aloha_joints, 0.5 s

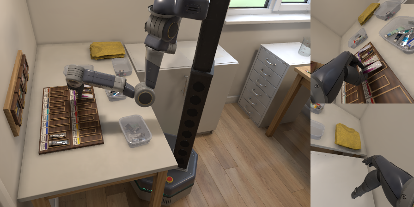R joints 66 13 13 115 37 -115 -59, 252 -460 153, 0 0 -100, 100 0 0, 96, tips 15 -12 123, 21 106 124, 4 106 125, -13 107 122, -28 104 102. L joints 62 22 -44 88 54 -89 -73, 453 272 59, 8 -3 -100, -52 85 -6, 7, tips 16 -31 124, 16 -60 125, 7 -45 63, -10 -43 55, -22 -42 51. Torso joints 666. Base. Camera -73 1126 804, 13 -77 -63, -97 -23 9
[1.086, 0.376, -0.761, 1.531, 0.934, -1.550, -1.270, 0.07, 0.016, -0.031, 0.124, 0.016, -0.060, 0.125, 0.007, -0.045, 0.063, -0.010, -0.043, 0.055, -0.022, -0.042, 0.051, 1.153, 0.232, 0.231, 2.010, 0.649, -2.006, -1.032, 1.00, 0.015, -0.012, 0.123, 0.021, 0.106, 0.124, 0.004, 0.106, 0.125, -0.013, 0.107, 0.122, -0.028, 0.104, 0.102, 0.666, 0.000, 0.000, 0.000]

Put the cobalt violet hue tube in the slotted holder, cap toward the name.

[1.085, 0.356, -0.781, 1.553, 0.879, -1.541, -1.272, 0.00, 0.016, -0.039, 0.122, 0.017, -0.052, 0.123, 0.007, -0.045, 0.063, -0.010, -0.043, 0.055, -0.022, -0.042, 0.051, 1.153, 0.233, 0.231, 2.009, 0.649, -2.006, -1.032, 1.00, 0.015, -0.012, 0.123, 0.021, 0.106, 0.124, 0.004, 0.106, 0.125, -0.013, 0.107, 0.122, -0.028, 0.104, 0.102, 0.666, 0.000, 0.000, 0.000]
